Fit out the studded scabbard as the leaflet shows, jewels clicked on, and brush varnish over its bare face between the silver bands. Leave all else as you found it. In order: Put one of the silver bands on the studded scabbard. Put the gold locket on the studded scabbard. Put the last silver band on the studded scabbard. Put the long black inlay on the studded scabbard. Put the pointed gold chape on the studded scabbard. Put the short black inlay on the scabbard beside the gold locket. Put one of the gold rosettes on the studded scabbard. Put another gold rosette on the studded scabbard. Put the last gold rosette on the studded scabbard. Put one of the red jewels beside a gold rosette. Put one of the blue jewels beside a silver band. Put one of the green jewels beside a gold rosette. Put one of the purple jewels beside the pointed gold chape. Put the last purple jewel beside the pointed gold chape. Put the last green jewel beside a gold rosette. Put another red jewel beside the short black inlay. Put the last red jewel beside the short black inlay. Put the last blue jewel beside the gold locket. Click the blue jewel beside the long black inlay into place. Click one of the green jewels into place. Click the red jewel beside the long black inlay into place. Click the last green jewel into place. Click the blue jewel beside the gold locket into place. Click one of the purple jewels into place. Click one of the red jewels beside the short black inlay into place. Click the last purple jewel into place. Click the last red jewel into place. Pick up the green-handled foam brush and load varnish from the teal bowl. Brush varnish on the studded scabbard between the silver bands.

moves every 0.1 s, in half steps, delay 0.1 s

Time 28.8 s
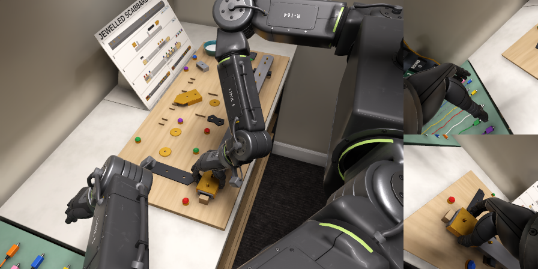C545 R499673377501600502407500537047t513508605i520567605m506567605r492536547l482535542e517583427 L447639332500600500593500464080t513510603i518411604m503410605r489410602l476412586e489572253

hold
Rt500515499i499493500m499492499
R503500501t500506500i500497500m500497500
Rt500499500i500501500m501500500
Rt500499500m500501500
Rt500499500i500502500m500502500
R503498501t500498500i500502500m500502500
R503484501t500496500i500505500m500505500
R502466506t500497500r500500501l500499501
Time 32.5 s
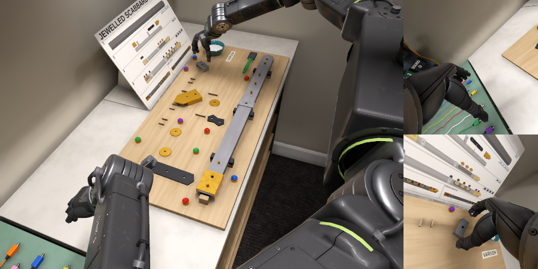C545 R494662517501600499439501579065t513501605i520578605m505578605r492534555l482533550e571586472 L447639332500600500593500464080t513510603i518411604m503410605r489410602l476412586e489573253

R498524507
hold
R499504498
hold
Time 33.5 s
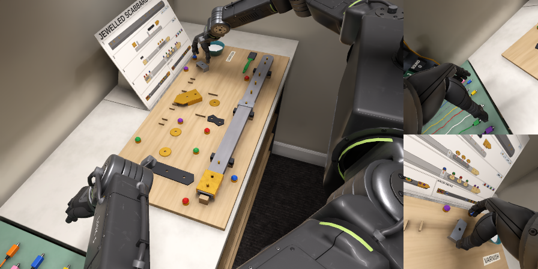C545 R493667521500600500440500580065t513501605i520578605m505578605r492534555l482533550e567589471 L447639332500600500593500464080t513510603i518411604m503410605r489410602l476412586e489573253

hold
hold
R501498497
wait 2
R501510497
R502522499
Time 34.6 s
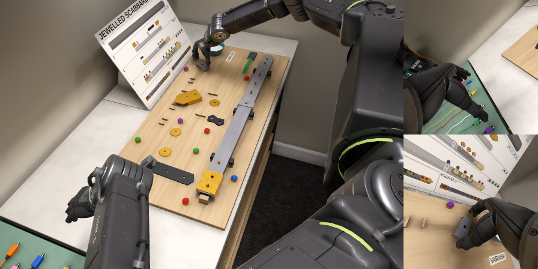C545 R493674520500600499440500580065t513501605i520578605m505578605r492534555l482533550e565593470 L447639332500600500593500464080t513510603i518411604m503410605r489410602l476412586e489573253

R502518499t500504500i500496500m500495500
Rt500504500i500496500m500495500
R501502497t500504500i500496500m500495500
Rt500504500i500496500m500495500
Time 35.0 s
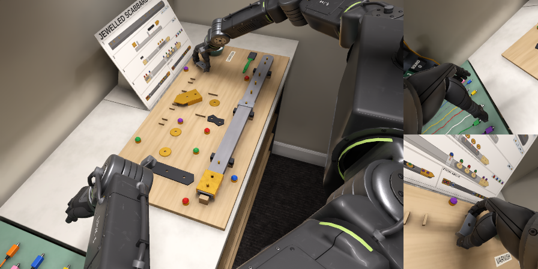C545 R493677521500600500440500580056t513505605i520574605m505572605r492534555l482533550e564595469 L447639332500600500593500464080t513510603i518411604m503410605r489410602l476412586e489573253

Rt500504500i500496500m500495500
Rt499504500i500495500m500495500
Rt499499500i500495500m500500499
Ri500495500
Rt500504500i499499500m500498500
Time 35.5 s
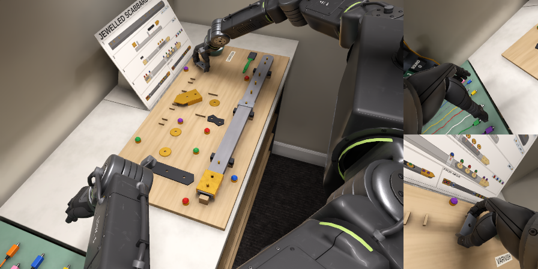C545 R493677521500600500440500580051t512506605i520568606m505569605r492534555l482533550e564595469 L447639332500600500593500464080t513510603i518411604m503410605r489410602l476412586e489573253

Rt501513499i499497499m500494499r500500498l500500498
Rt502519498i499494499m500491499
Ri500493499r500500497l501500498
R502490499t501518498i500491499m500490498l501500498
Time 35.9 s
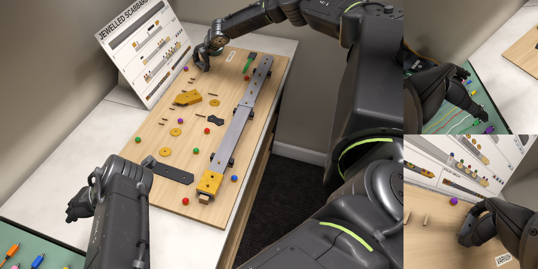C545 R493677521500600500440500580048t513508604i520568605m505568605r492534554l482533549e564595469 L447639332500600500593500464080t513510603i518411604m503410605r489410602l476412586e489573253

R502476499r500500498
R503454490r500500498l500500498
R505428479502498499500r500500498l500500498e536454516
R509424451500494500500e548446520
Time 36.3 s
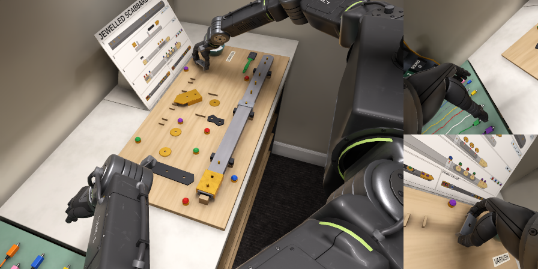C545 R493673520500600500440500580047t513508604i520568605m505568605r492534551l482533546e567591471 L447639332500600500593500464080t513510603i518411604m503410605r489410602l476412586e489573253

R512438416500488500500r500500498l500501498e558448518
R516464387500486500500
R516482369500484500500
R518494364499484498500r500501499l500501499
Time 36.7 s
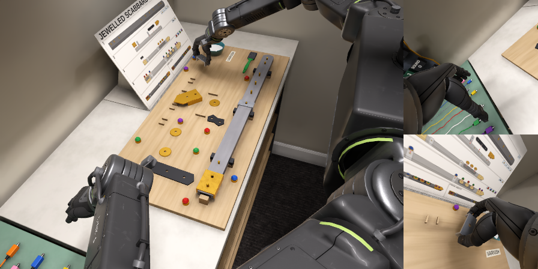C545 R495664507500600501435499576047t513508604i520568605m505568605r492533549l482534544e577584474 L447639332500600500593500464080t513510603i518411604m503410605r489410602l476412586e489573253

R517498362497482499500
R517500362497482499500
R517500362497482499500r500501499l500501499
R517500362499482498500e500502500
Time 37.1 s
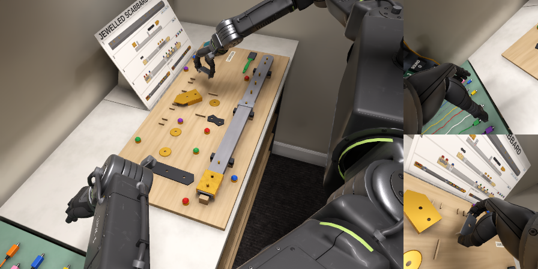C545 R497663488500600501429499570047t513508604i520568605m505568605r492534548l482535543e581584474 L447639332500600500593500464080t513510603i518411604m503410605r489410602l476412586e489573253

R517500362499482498500e491500499
R517500362499482498500e482504498
R517502362497484499500r499501499e471506496
R517502362497484499500e462506496
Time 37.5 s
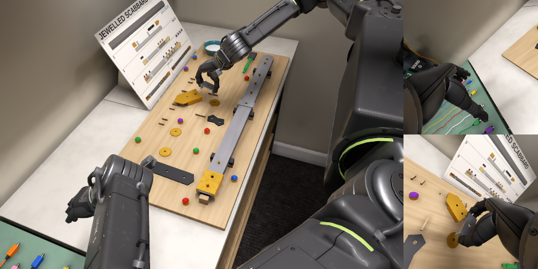C545 R500663462501600502421499562047t513508604i520568605m505568605r492535547l482535543e580585474 L447639332500600500593500464080t513510603i518411604m503410605r489410602l476412586e489573253

R517502362498482501500
R517500362500482500500
R517500362500482500500
R518500364499482498500e420518477
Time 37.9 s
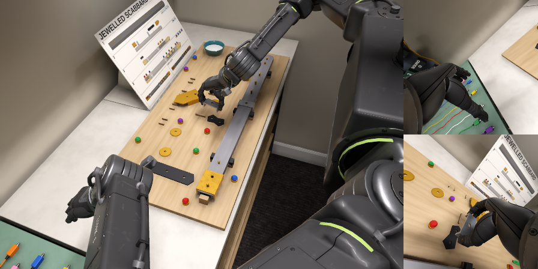C545 R502663443500600502416499555047t513508604i520568605m505568605r491536547l482535543e574586473 L447639332500600500593500464080t513510603i518411604m503410605r489410602l476412586e489573253

R518500364499482498500
R518500364499482498500
R516500365499484498500e384504450
R517500371498484501500e361466429
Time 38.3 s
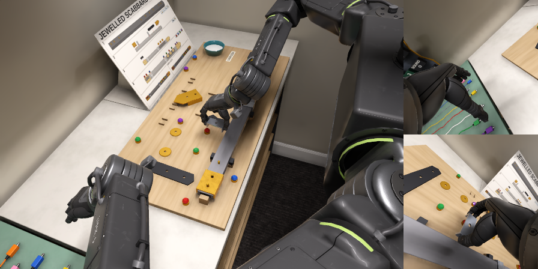C545 R505664420501600502411500546047t513508604i520568605m505568605r491536547l482535543e561590469 L447639332500600500593500464080t513510603i518411604m503410605r489410602l476412586e489572253

R514500387500486500500e352436411
R512504416500488500500e381440415
R509512447e425468439
R507516474
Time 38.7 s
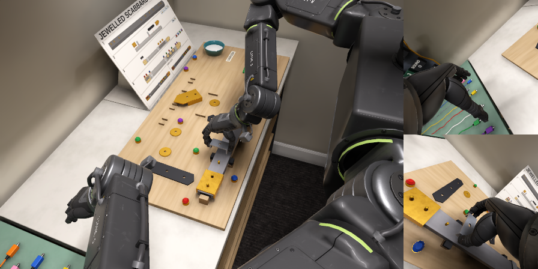C545 R507664400500600502408500539047t513508604i520568605m505568605r491536547l482535543e539584456 L447639332500600500593500464080t513510603i518411604m503410605r489410602l476412586e489573253

hold
hold
hold
hold
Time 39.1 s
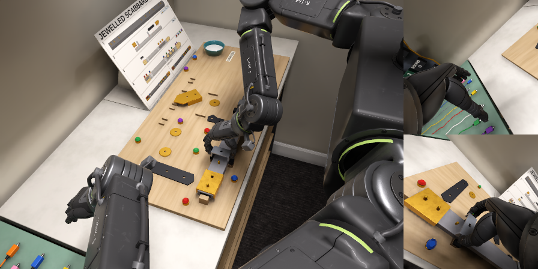C545 R507666397501600502407500537047t513508604i520568605m505568605r491536547l482535543e534583452 L447639332500600500593500464080t513510603i518411604m503410605r489410602l476412586e489573253

hold
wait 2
R501500504
hold
hold
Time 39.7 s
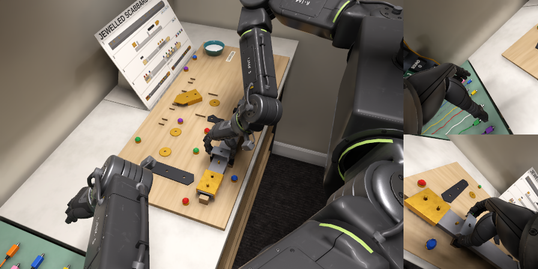C545 R507666397501600501407500537047t513508604i520568605m505568605r491536547l482535543e534583452 L447639332500600500593500464080t513510603i518411604m503410605r489410602l476412586e489573253

hold
hold
R501500497502500499500
R500502494
R498502490e486498486
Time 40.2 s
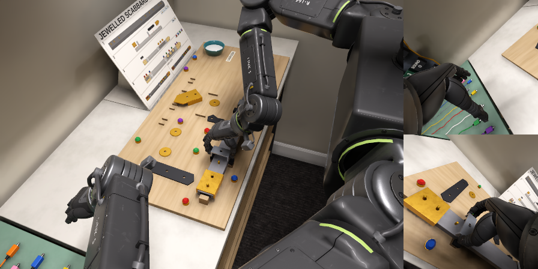C545 R507666397501600502407500537047t513508604i520568605m505568605r491536547l482535543e534583452 L447639332500600500593500464080t513510603i518411604m503410605r489410602l476412586e489573253

R498504488e483494485
R498504488502500499500e480492482
R498504488e481494479
R498502490502498499500
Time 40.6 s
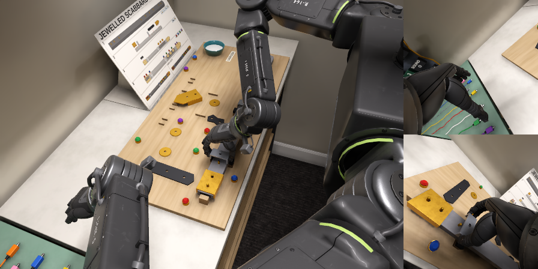C545 R507667395501600503407500537047t513508604i520568605m505568605r491536547l482535543e532583450 L447639332500600500593500464080t513510603i518411604m503410605r489410602l476412586e489572253

R498502490
R500504489501498497500e487500484
R500504489e484496481
R499504492e490500485
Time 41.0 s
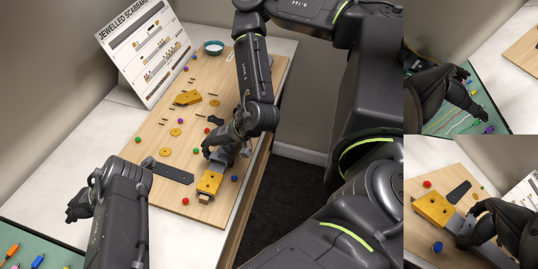C545 R506668393503600504407501536047t513508604i520568605m505568605r491536547l482535543e529582446 L447639332500600500593500464080t513510603i518411604m503410605r489410602l476412586e489573253

R499506496e495504493
R502508499e499508496
R503508501
R503506501
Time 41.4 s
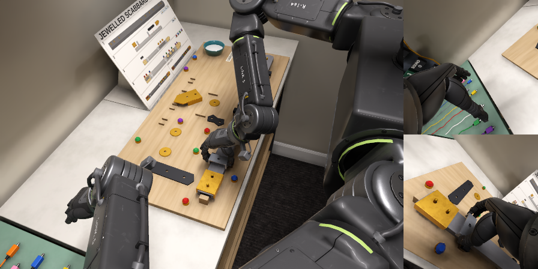C545 R506669393503600504407501536047t513508604i520568605m505568605r491536547l482535543e528583445 L447639332500600500593500464080t513510603i518411604m503410605r489410602l476412586e489572253

R503506501
R503506501
R503508501
R503508501
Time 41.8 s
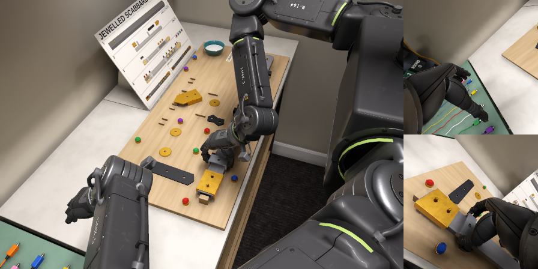C545 R506670393503600504407501536047t513508604i520568605m505568605r491536547l482535543e528584445 L447639332500600500593500464080t513510603i518411604m503410605r489410602l476412586e489572253

R502510499
R502510499
R502512499
R503508501
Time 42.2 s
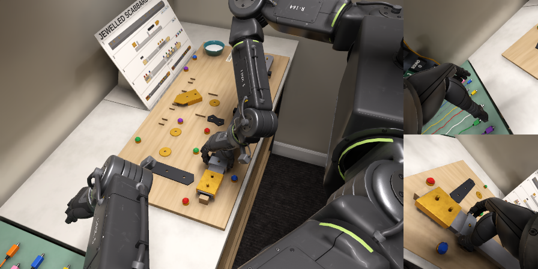C545 R506672393503600504407501536047t513508604i520568605m505568605r491536547l482535543e528585445 L447639332500600500593500464080t513510603i518411604m503410605r489410602l476412586e489572253

hold
hold
hold
Rt500509500i500496500m500495499
R502500499t499500500i500500501m500499500
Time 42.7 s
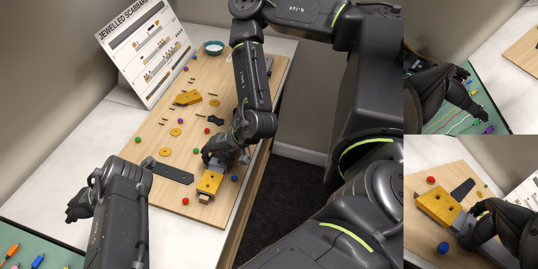C545 R506673393503600504407501536047t513508604i520568605m505568605r491536547l482535543e528586445 L447639332500600500593500464080t513510603i518411604m503410605r489410602l476412586e489572253

Rt500499500i500501500m500501500
Rt500499500i500502500m500502500
R503500501t500499500i500502499m500502500
Rt500498500i500503500m500503500
R503492501t500495500i500507500m500507500r500499503l500499503
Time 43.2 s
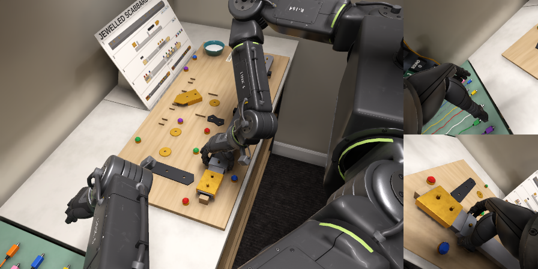C545 R506673393503600504407501536052t513506605i521570605m505570605r491536547l482535543e528586445 L447639332500600500593500464080t513510603i518411604m503410605r489410602l476412586e489572253

R503480501t500496500
R503460501t500498500r500499506l501498505e499466503
R503446501i499501500r500500503l500499503e500448500
R503438501r500500502l500500502e498432494
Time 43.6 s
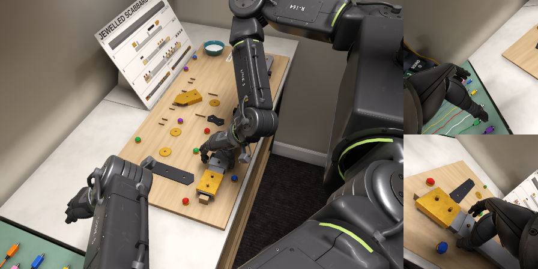C545 R506670393503600504407501536062t513502605i521577605m505576605r491535550l482534546e528584445 L447639332500600500593500464080t513510603i518411604m503410605r489410602l476412586e489572253

R502440499r500500502l500500501e496424491
R502452499l500500501e496434484
R502466499e497450486
R503480501r500500501l501500501e499468492
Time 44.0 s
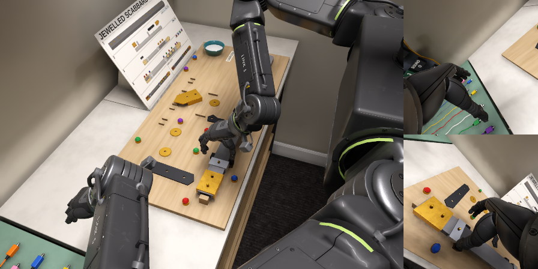C545 R506661393503600504407501536063t513502605i520577605m505577605r491535554l481533548e527573444 L447639332500600500593500464080t513510603i518411604m503410605r489410602l476412586e489572253

hold
Rr500500501
Rr500499501
Rl500499501
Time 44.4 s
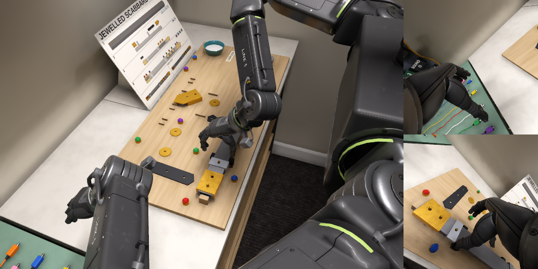C545 R506658393503600504407501536063t513502605i520577605m505577605r491534555l482533549e527569443 L447639332500600500593500464080t513510603i518411604m503410605r489410602l476412586e489572253

hold
Ri500501500m500499500
Rt500497500i499504500m499490499
Rt500493500i496508500m499473486
Rt500490499i494510499m499463467
Rt500491498i495507498m500473462
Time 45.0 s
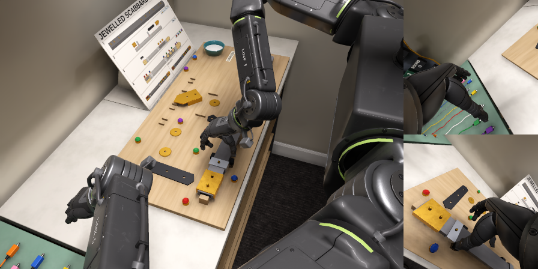C545 R506658393503600504407501536060t513495604i516586605m504548590r491534555l482532550e527569443 L447639332500600500593500464080t513510603i518411604m503410605r489410602l476412586e489572253

Ri498504499
Ri498501499m501498489
Rt500499500i499502499m501499496
hold
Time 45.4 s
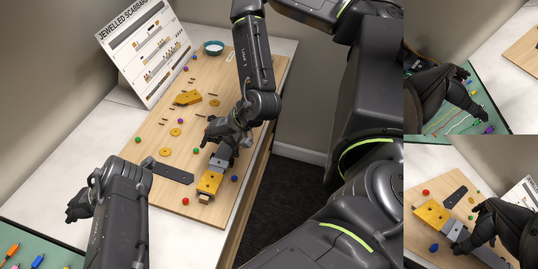C545 R506658393503600504407501536060t513490603i513587605m505537564r491534555l482532550e527569443 L447639332500600500593500464080t513510603i518411604m503410605r489410602l476412586e489572253

Rm500500499
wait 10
R496494500498492501500t500509500i500494500
R487490501494482502500t500513496i500488492
R472482500491464504500t500515490i500488491
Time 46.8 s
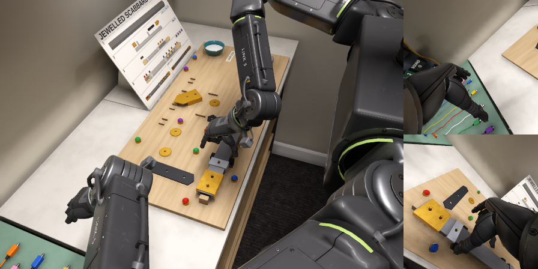C545 R505658393503600503406501534052t513495604i513582605m505537562r491534555l482532550e527569443 L447639332500600500593500464080t513510603i518411604m503410605r489410602l476412586e489572253

R460476503484448504500t500512490i500491490e561488564
R448472503480434503500t500505498i500497500m500500499r500500499l500500499e581504582
R439472504475424501500t500500498i500500498m500500499r500501500l501500500e589520586
R435476504474418499500t500501497i500500498m500500501r500501500e569516561
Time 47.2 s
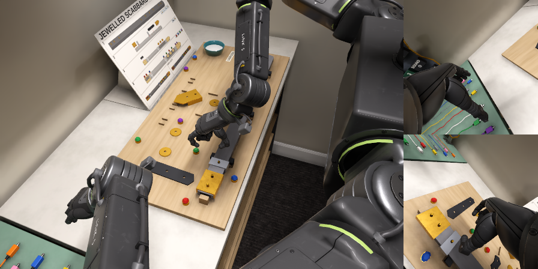C545 R498655392502600496400502506033t513508596i513571597m505537562r491534555l482532550e535566451 L447639331500600500593500464080t513510603i518411604m503410605r489410602l476412586e489573253

R435482504474420499500t500504498i500496498m500500499l500501500e537500529
R447488501478436500500t500500499i500500498m500500501e510484505
R461494500483456500500t500500499i500501500r500499500e490476487
R474496499489470498500t500503498i500497499m500500499r500500499e476468471
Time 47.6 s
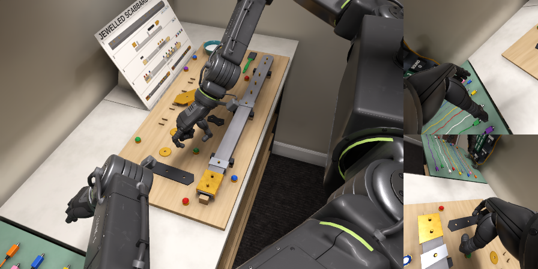C545 R489652392508598485407502464031t513509593i513570594m505537562r492534555l482533550e543567458 L447639332500600500593500464080t513510603i518411604m503410605r489410602l476412586e489572253

R481500501492476497500t500500498i500499498m500500499r500499500l500499500e471458464
R484502502492478497500t500502500i500498499e466462457
R478502498494480500500t500505500i501495499m500500498r500500498l501500498e477496479
R475502497494480500500t500499500i500501499m500500501r500501500l501500500e503558520
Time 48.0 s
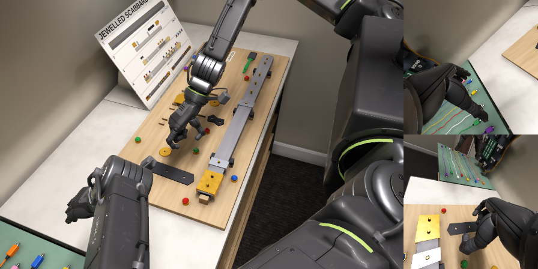C545 R485653392513597481414502449027t513512592i513567593m505537561r492533555l482533549e538560452 L447639332500600500593500464080t513510603i518411604m503410605r489410602l476412586e489573253

R467508498493468498500t500497499r500500501e520630546
R457518504488450492500
R446528506483432485500l500500501
R439542502480422482500
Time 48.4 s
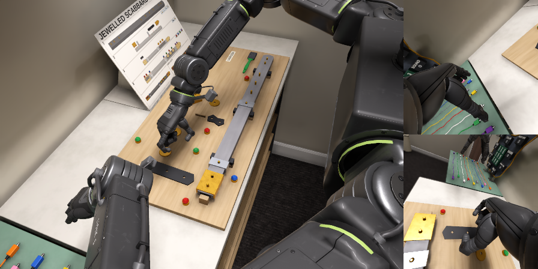C545 R479655392520596481425502434031t513510591i513569592m505537562r492533556l482533550e540576457 L447639332500600500593500464080t513510603i518411604m503410605r489410602l476412586e489573253

R445556496481428484500
R460572492485446489500
R479572495492468495500
R493560498e472542444
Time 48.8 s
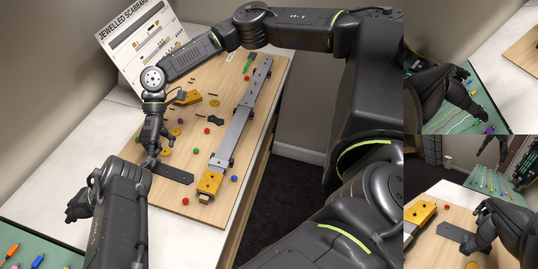C545 R470666391537591482457500410031t513509591i513569592m505537562r492533556l482533550e528601442 L447639331500600500593500464080t513510603i518411604m503410605r489410602l476412586e489573253

R499538503
R501518502503498501500
R503508501
hold
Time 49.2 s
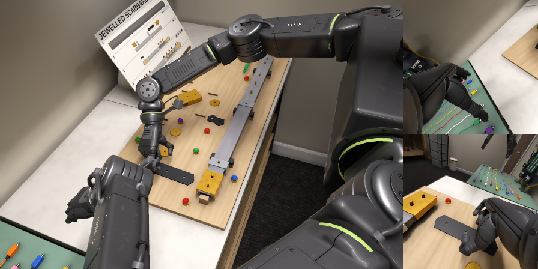C545 R469671392537591483459500409031t513509591i513569592m505537562r492533556l482533550e527604439 L447639332500600500593500464080t513510603i518411604m503410605r489410602l476412586e489572253

hold
hold
R502510499
R502524499
R503540497
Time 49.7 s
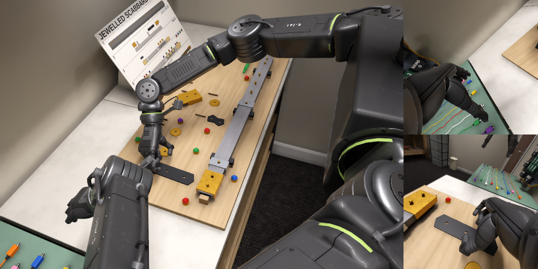C545 R469672392537591483459500409031t513509591i513569592m505537562r492533556l482533550e527605437 L447639332500600500593500464080t513510603i518411604m503410605r489410602l476412586e489572253

R502548499
R504544499
R503534501t500503500i500497500
R504520500t500505500i500495500
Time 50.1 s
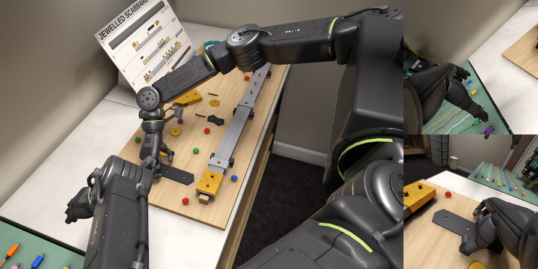C545 R469679391537591483459500409031t513509591i513569592m505537562r492533556l482533550e526609434 L447639332500600500593500464080t513510603i518411604m503410605r489410602l476412586e489572253

R503510501i501495500
Rt501505500i501495500
Rt500499500i501495500
Ri501495500
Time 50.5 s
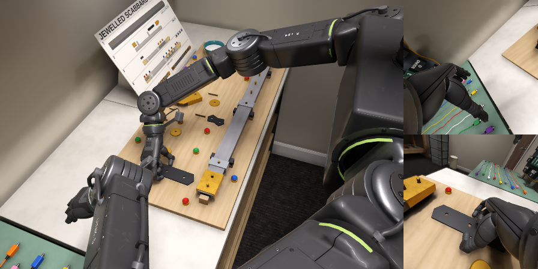C545 R469681391537591483459500409024t513513591i514564592m505537562r492533556l482533550e526610433 L447639332500600500593500464080t513510603i518411604m503410605r489410602l476412586e489572253

Rt500499500i500499500
Rt500505499i500497499m500500499r500500499l500500499
Rm500500497r500500498l500500498
Rt500506499i500496499r500500497
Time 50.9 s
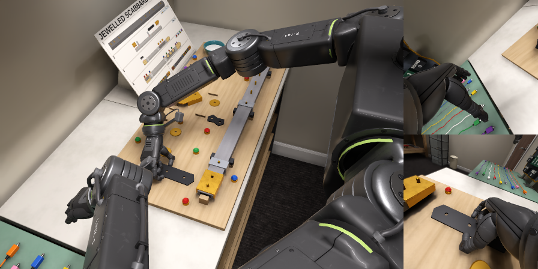C545 R469681391537591484459500409023t514513591i514561592m505537562r492533556l482533550e526610432 L447639331500600500593500464080t513510603i518411604m503410605r489410602l476412586e489572253

Rm500500497l500500498
Ri501494498m500500498r500500498
Rt500506499i501493498m500500497r500500498l501501498
R504494499t500507498
R504482499t500508498i501492497m500500498r500501498l501501498
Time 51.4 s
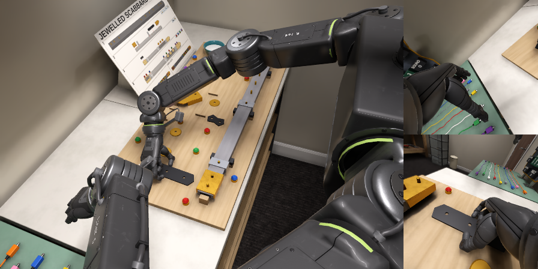C545 R469681391537591484459500409023t514514591i514561592m505537557r492533552l482533547e526610433 L447639332500600500593500464080t513510603i518411604m503410605r489410602l476412586e489572253

R504462499i501491497m500500498
R503438501t500505498i501494498m500500498r500500498l500500498e501460530
R503422501t500504498i501495498m500501498r500501498l500500498
R503418503t500505498i501494498
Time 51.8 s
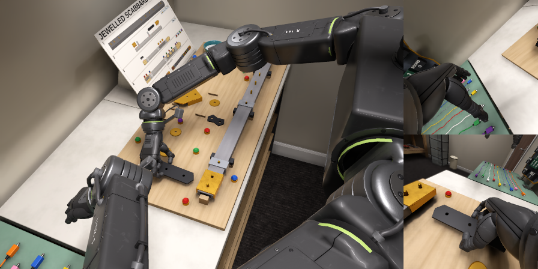C545 R469675391537591484459500409022t514515591i514562592m505537555r492534550l482534545e527605437 L447639332500600500593500464080t513510603i518411604m503410605r489410602l476412586e489573253

R504428500t500506498i501492497m500501499r500501499l500501499
R504446500t500507498i501491497m500500499r500501499
R503466501t500508498i502490497
R503482501t500507498i502491497r499501499
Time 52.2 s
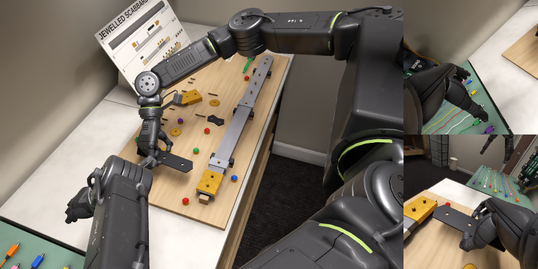C545 R470665391537592484459500409023t514515591i514562592m505538553r492535548l482535543e527600441 L447639332500600500593500464080t513510603i518411604m503410605r489410602l476412586e489573253

R502492499t500503499i501494499
Ri500494498
hold
Rm500500501
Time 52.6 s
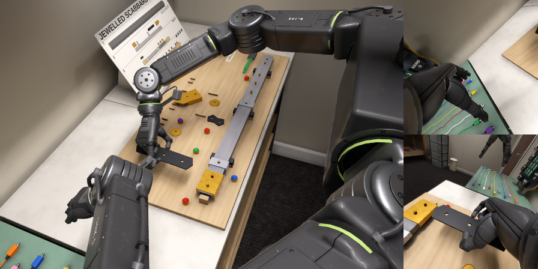C545 R469662391537591484459500409023t514515591i514562592m505538553r491536547l482535543e527599441 L447639332500600500593500464080t513510603i518411604m503410605r489410602l476412586e489573253

B500499500
B500493500
B500481500
B499467500
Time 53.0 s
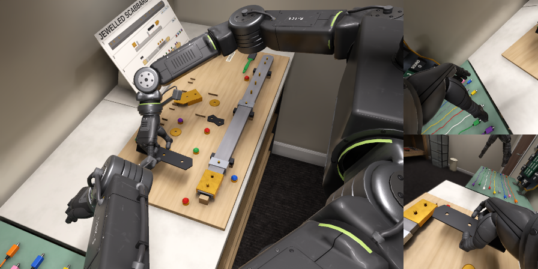C545 R470662392537591484459501409023t514515591i514562592m505538554r491536547l482535543e529599445 L447639332500600500593500464080t513510603i518411604m503410605r489410602l476412586e490573256

B499455500
B499446500
B499439500
B498435500
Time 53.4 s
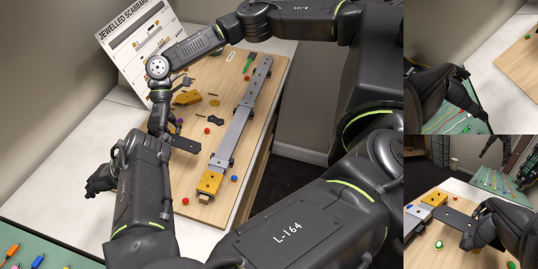C545 R476662408537591483459500409023t514515591i514562592m505538554r491536547l482535543e534599459 L454639349500600500593500464080t513510603i518411604m503410605r489410602l476412586e496572270

B498435501
B499438501
B499444500
B499453500
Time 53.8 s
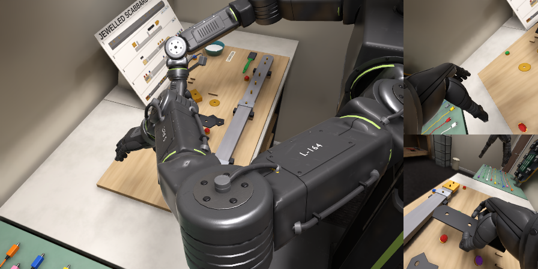C545 R488662435537591483459500409023t514515591i514562592m505538554r491536547l482535543e546599488 L466639376500600500593500464080t513510603i518411604m503410605r489410602l476412586e509573299

B499465500
Rt499504498r500500501l500500501 B500479500
hold
hold
